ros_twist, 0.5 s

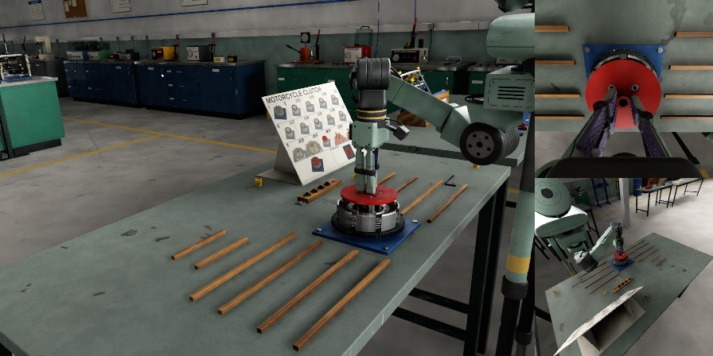R 403 303 119, 0 0 -100, 1 -100 0, 22. Base. Camera -47 1216 468, 60 -73 -31, -78 -63 -4

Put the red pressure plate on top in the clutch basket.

twist: {linear: {x: -0.001, y: 0.000, z: -0.010}, angular: {x: 0.00, y: 0.00, z: 0.00}}
gripper: {position: 0.000}
cmd_vel: {linear: {x: 0.000, y: 0.000}, angular: {z: 0.000}}
